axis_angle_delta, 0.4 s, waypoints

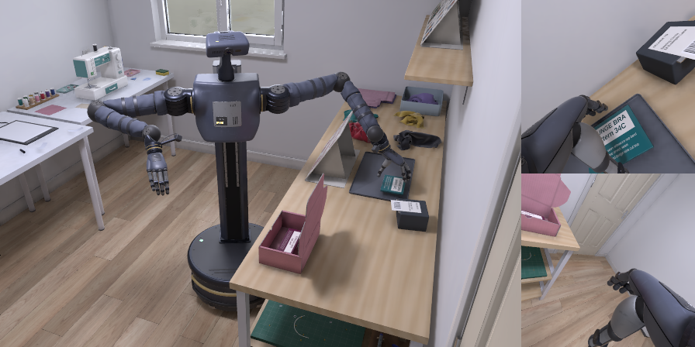R 449 -246 189, 20 5 -98, 94 26 21, 90, tips 15 -6 125, 21 100 125, 4 99 125, -13 99 122, -28 100 105. L 231 741 75, 0 0 -100, -39 -92 0, 96, tips 15 14 122, 21 -104 125, 4 -109 124, -12 -109 120, -28 -106 101. Base. Camera 1925 80 1085, -87 3 -50, 4 100 -1

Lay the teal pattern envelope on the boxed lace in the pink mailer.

right position: 0.1 0.0 0.0; gripper: 9.0; thumb: 0.0 0.0 0.0; middle: 0.0 0.0 0.0; ring: 0.0 0.0 0.0; little: -0.1 0.0 0.0
left position: -0.8 1.2 -1.0; rotation: 0.19 0.11 -0.98 1.0; thumb: 0.0 -0.1 0.0; index: 0.0 -0.4 -0.2; middle: 0.0 0.0 0.0; ring: 0.0 0.0 0.0; little: 0.0 -0.1 0.0
